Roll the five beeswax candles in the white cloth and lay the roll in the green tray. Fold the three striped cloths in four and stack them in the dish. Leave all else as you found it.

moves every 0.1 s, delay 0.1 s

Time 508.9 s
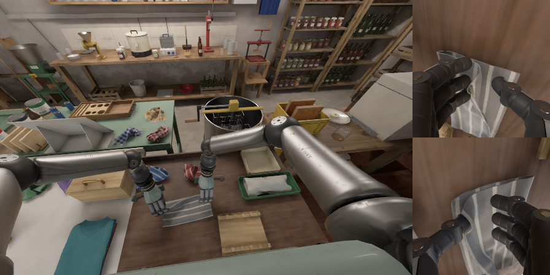C547 R497684319489590459522462410025t500478645i523520646m500520646r477520646e561573326 L447684307529590469478538590024t500522645i523480646m500480646r477480647e384573288

R500498502501500500500t500496499m500504500r500504500 L500498503i500496500m500496500
R500496504r500504500 L499497505501500501500e503496504
R499495506501500501500t500498500 L499495506e503494505
R499493507501500501500e496493502 L499493506501500501500
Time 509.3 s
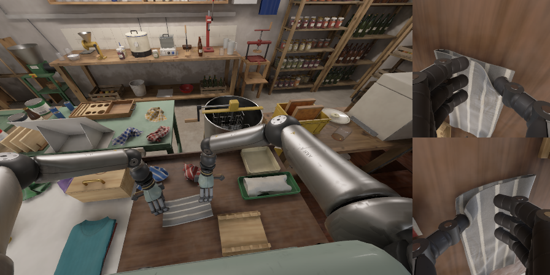C547 R496683321488591460522463410032t500475644i523523646m500524646r477524646e561572326 L446682309528591469478537590031t500525645i523476647m500476646r477476647e385571289

R499491506502500500500 L498491507502500500500
R499489505503500501500 L499489506503500500500
R500489503503500501500 L500489503504500501500
R500488502505500501500 L500488502505500502500
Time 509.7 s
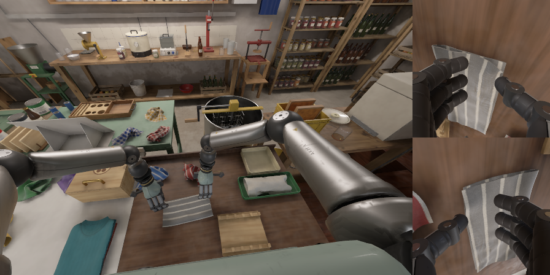C547 R496679324488592463523466409032t500475645i523524646m500524646r477524646e562568327 L446679312528592473477533592032t500526645i523476647m500476646r477476647e383568288

R501487501506500501500 L501487501506500502500
R501487500506500502500 L501487499506500501500
R501488498507500502500 L501487499507500501500
R501489498506500502500 L500488499506500502500
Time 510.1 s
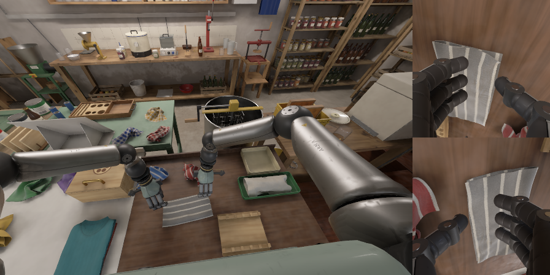C547 R496673324485595473523476406032t500475645i523524646m500524646r477524646e567563327 L445673312526595482477524594032t500526645i523476647m500476646r477476647e379565285

R500490499505500502500 L501490499505500502500
R500492499504500501500 L501492499504500501500
R501494499503500500500 L501494499503500500500
L501497499502500500500
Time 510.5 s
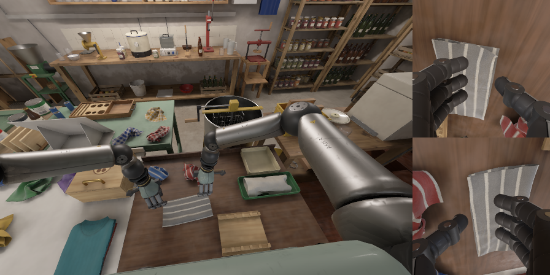C547 R495670324484596479524483404032t500475645i523524646m500524646r477524646e569561327 L445670312524596488476518596032t500526645i523476647m500476646r477476647e377563283

hold
hold
R501499498500502500500t500497500i500502500m500502500r500502500
R501499497501505499500t500495500i500505500m500505500r500505500
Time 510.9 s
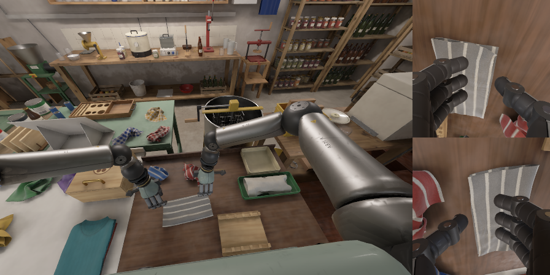C547 R495670324484596479523483404033t500475645i523524646m500524646r477524646e570561327 L446670312524596489476517596032t500526645i523476647m500476646r477476647e377563282

R502500496501509498500 L500499499
R503500494502512497500
R503500493502514497500m500501500
R503499493502515496500
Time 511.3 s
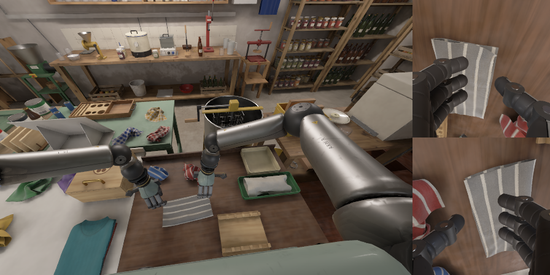C547 R496670322485598484505485401041t500470645i523528646m500529646r477529647e571562327 L445670312524596489476517596032t500526645i523476647m500476646r477476647e377563282

R503499493502516496500
R503500493502516496500
R503501493502516496500
R502500493502516496500e493500501
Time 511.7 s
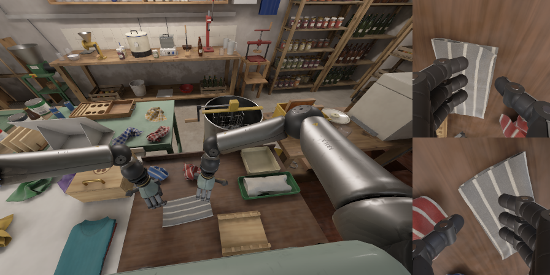C547 R497670320488599490480488403042t500470645i523528646m500529646r477529647e572564327 L445670312524596489476517596032t500526645i523476647m500476646r477476647e377563282

R503499493502516495500e493500501
R503499494502516496500e494503500
R502500492502516496500
R502500493502516496500
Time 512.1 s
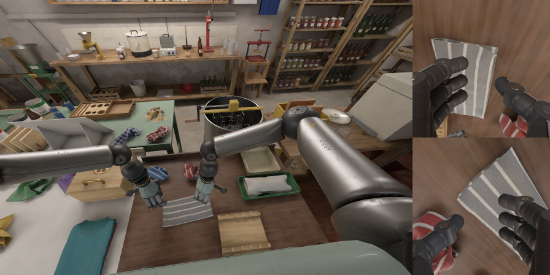C547 R498671317493600496456493411042t500470645i523529646m500529646r477529647e569565327 L445670312524596489476517596032t500526645i523476647m500476646r477476647e377563282

R503500493502516496500
R503500493502516496500
R503501493501516496500
R502503494501516497500
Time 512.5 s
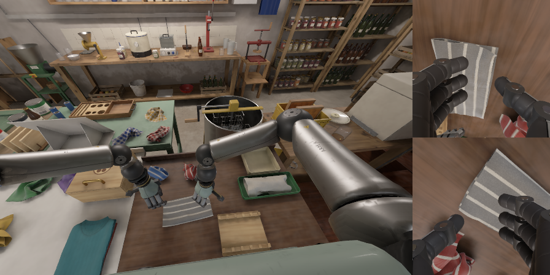C547 R499671315498600499435498424042t500470645i523529646m500529646r477529647e566567327 L445670312524596489476517596032t500526645i523476647m500476646r477476647e377563283

R502505494501517499500
R502505495500517500500
R502506495500517501500
R502507495500516501500
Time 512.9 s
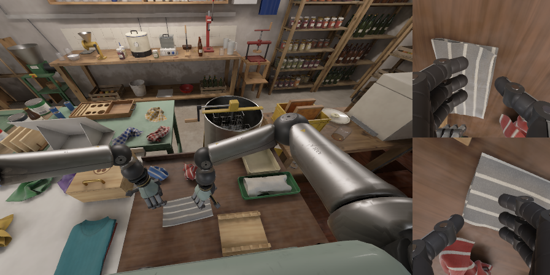C547 R500674313499600500417499444042t500470645i523529646m500529646r477529647e566571326 L445670312524596489476517596032t500526645i523476647m500476646r477476647e377563282

R501507495499516501500
R501506496499517501500e504507498
R502506496500515501500e504507498
R501505496500513501500e504507498
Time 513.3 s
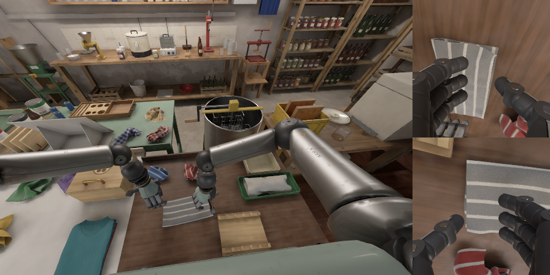C547 R500677312497600499406497465042t500470645i523529646m500529646r477529647e568575325 L445670312524596489476517596032t500526645i523476647m500476646r477476647e377563282

R501504497500510501500e503506498
R501502497500507501500e502503499
hold
hold
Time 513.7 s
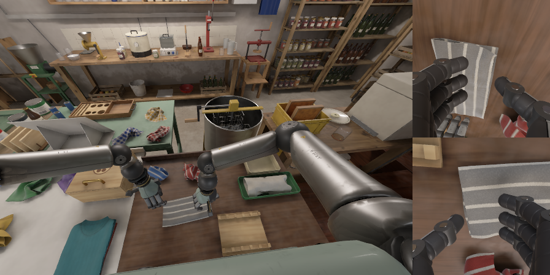C547 R500678311496600499403496476042t500470645i523529646m500529646r477529647e568576325 L445670312524596489476517596032t500526645i523476647m500476646r477476647e377563282

hold
R501501500
R502503500
R503504499
R503505500
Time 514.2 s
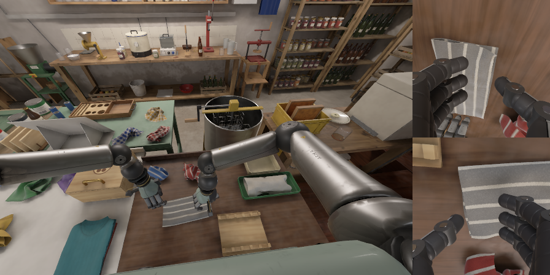C547 R500679311496600499403496476042t500470645i523529646m500529646r477529647e569577324 L445670312524596489476517596032t500526645i523476647m500476646r477476647e377563282

R503507500
R503508500
R503508500
R502508499
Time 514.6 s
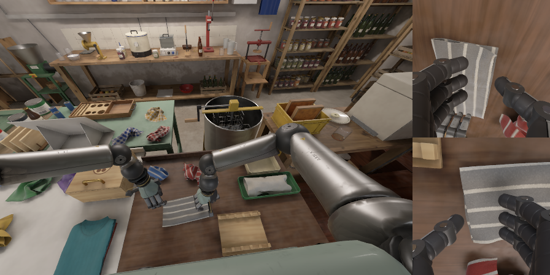C547 R501682311496600499403496476042t500470645i523529646m500529646r477529647e569579324 L445670312524596489476517596032t500526645i523476647m500476646r477476647e377563282

R501508499
R501506499
R501504499
R501503499
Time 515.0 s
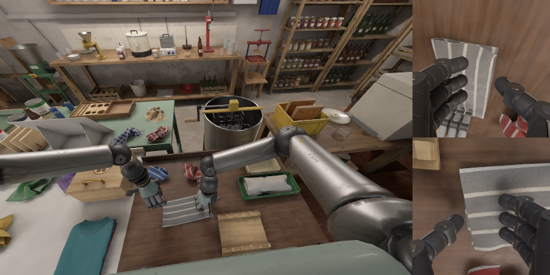C547 R501686311496600499403496476042t500470645i523529646m500529646r477529647e569581323 L445670312524596489476517596032t500526645i523476647m500476646r477476647e377563282

hold
hold
hold
R501500499
R501501499
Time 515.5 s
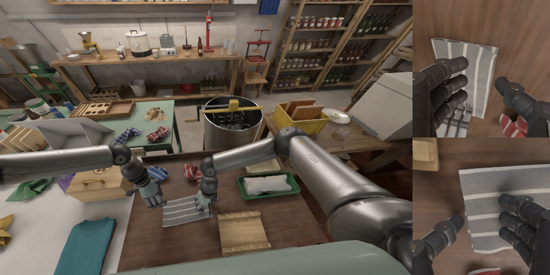C547 R501686311496600499403496476042t500470645i523529646m500529646r477529647e569581323 L445670312524596489476517596032t500526645i523476647m500476646r477476647e377563282

R501503499
R500503499
R500503499
hold
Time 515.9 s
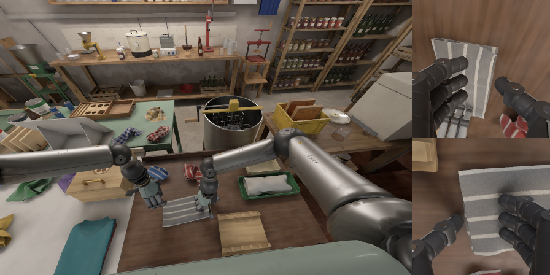C547 R501687311496600499403496476042t500470644i523528646m500529646r477529646e569582323 L445670313524596489476517596032t500526645i523476647m500476646r477476647e377563283

hold
Rt500500501
Ri500501501
Rm500500501
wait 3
Rt500501500i500499500m500499500
R500502499t500504499i500498499m500497499r500498500
R499502499t500508498i500496499m500496499r500496499
R498502499500500500500t500511497i500494499m500494499r500495499
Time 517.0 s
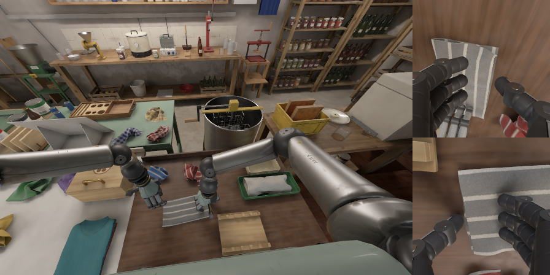C547 R501687311496600499403496476040t500470645i523527646m500527646r477528646e568582323 L445670313524596489476517596032t500526645i523476647m500476646r477476647e377563283

R498501499t500508499i500496500m500496500
R499501499t500508499i500495500m500495500r500496500
R499501499t500506499i500496500m500495500r500496500
R499502499t500506499i500496500r500496500
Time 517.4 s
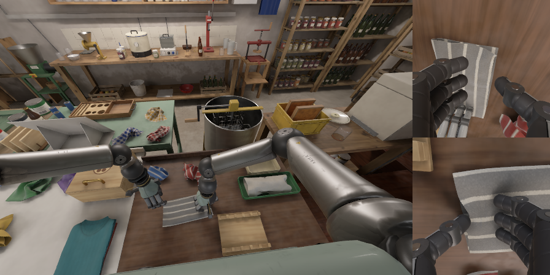C547 R500687311496600499403496476025t500480643i523522646m500522646r477523645e567582323 L445670312524596489476517596032t500526645i523476647m500476646r477476647e377563283

R500502499t500506499i500495500m500495500r500496500
R500502499r500496500
R500503499t500505499i500496500m500496500r500496500
R500503499i500496500m500496500r500496500
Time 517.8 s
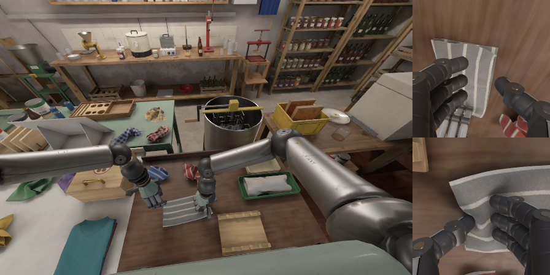C547 R499687311496600499403496476015t500485642i523517645m500518645r477518645e567582323 L445670313524596489476517596032t500526645i523476647m500476646r477476647e377563283

Rt500504500m500496500
R501502499i500497500r500497500
R501503499t500504500i500497500m500497500r500497500
Ri500497500m500497500
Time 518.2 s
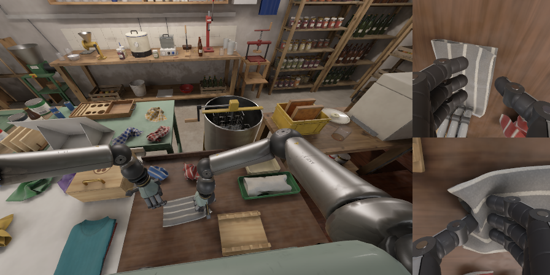C547 R498687311496600499403496476009t500488642i523514645m500514645r477515645e566583323 L445670313524596489476517596032t500526645i523476647m500476646r477476647e377563283

Rt500501500
Rt500499501i500499501m500499501
Rt500497501i500500501m500500501r500500501
Rt500497502i500501501r500501501
Rt500497502m500501501
